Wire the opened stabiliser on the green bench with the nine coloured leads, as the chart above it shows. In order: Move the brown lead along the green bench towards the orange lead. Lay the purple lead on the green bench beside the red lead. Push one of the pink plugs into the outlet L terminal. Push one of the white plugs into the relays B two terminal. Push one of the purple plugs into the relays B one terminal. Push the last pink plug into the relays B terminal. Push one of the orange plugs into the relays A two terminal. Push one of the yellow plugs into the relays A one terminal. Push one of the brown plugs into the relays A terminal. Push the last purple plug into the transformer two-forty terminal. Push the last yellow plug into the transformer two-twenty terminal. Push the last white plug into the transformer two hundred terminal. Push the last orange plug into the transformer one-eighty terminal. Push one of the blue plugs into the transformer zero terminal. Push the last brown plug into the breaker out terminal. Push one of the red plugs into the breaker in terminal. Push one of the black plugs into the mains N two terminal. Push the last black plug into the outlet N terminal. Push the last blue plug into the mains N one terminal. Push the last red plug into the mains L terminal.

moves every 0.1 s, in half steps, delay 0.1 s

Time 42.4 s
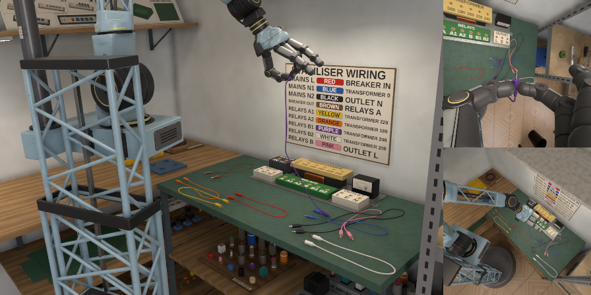C517 R555541579552585494561458433004t500484658i530595676m500511660r470595676e434412547

hold
hold
hold
hold
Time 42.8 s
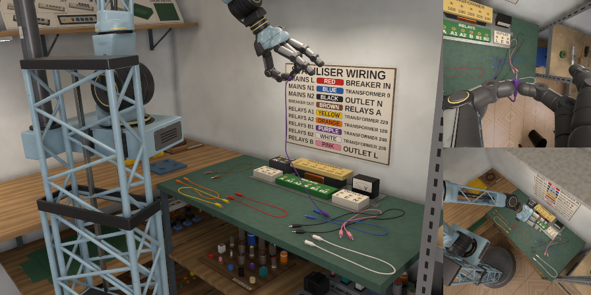C517 R555541579552585494561458433004t500484658i530595676m500511660r470595676e435412547

hold
hold
R488498527
R475496557
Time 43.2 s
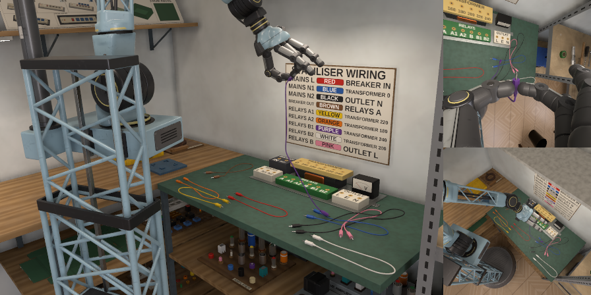C517 R555541581552585494561458433004t500484658i530595676m500511660r470595676e435412547

R465494585
R459494597
R455494603500498500500
R454494601
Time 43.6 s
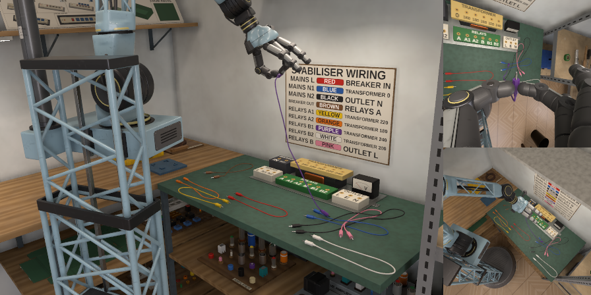C517 R546540600552585494561458433004t500484658i530595676m500511660r470595676e436413548

R451496601500496500500
R453498599501496502500
R451498601501496502500
R449498597501496502500
